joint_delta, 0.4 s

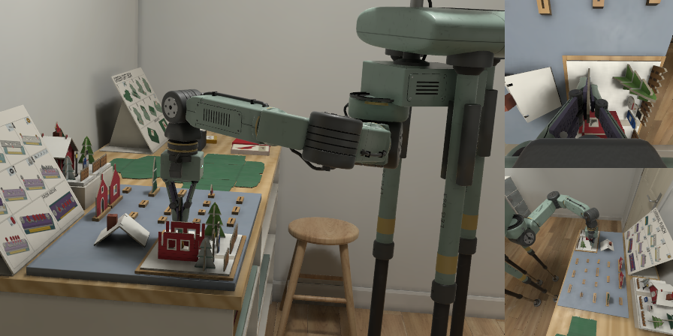R joints -56 99 84 116 -101 -91 51, 660 -27 67, 0 -1 -100, -93 38 0, 3. Torso joints 618. Base. Camera 958 1400 516, -30 -93 -22, -96 29 5

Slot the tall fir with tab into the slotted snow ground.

R498499501502504502498510 B500500500
